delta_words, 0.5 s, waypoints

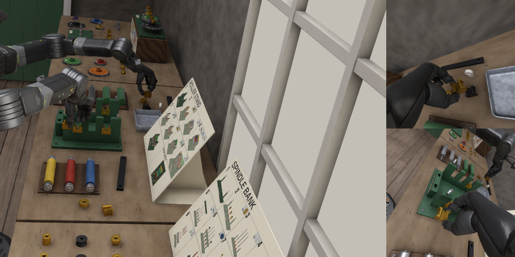R -286 801 1519, -3 100 -2, 5 2 100, 26, tips 20 36 125, 23 70 128, 4 84 125, -12 84 122, -28 87 109. L -77 836 1960, 7 100 3, -81 7 -58, 27, tips 20 -33 125, 22 -67 128, 4 -84 125, -12 -84 122, -28 -86 109. Base. Camera 918, 7 45 89, 99 -15 0

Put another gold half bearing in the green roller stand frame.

R right 71 up 33 away 66 tipaway 8 ccw 9 tipleft 1 close 15t503519493i498482496m500500500r500500500l500499500 L left 50 up 28 near 57 cw 34 tipright 3 close 15t502485495i499514496m500500500r500500500l500501500 B500500500
